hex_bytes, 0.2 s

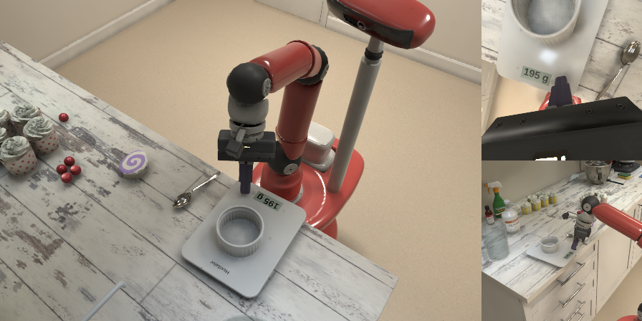R 10 663 497, -2 94 -34, -100 0 6, 0. Camera 1596, 0 76 65, 100 0 0

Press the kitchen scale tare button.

7F37FE81B800800800FFF
